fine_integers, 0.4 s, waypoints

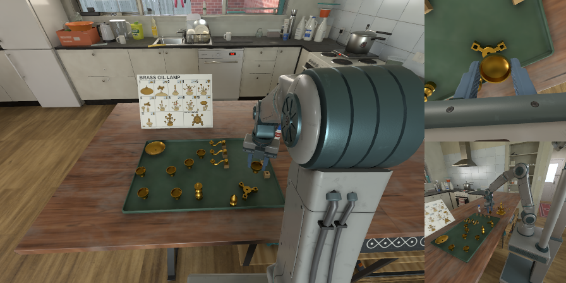R 468 -16 1036, 1 -2 -100, -33 -94 1, 40. Base. Camera 9 150 1542, 76 0 -65, -1 -100 0
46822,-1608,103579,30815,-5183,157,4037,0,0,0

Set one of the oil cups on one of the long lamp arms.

44686,-13933,103983,30870,-3542,138,149,0,-4,-1
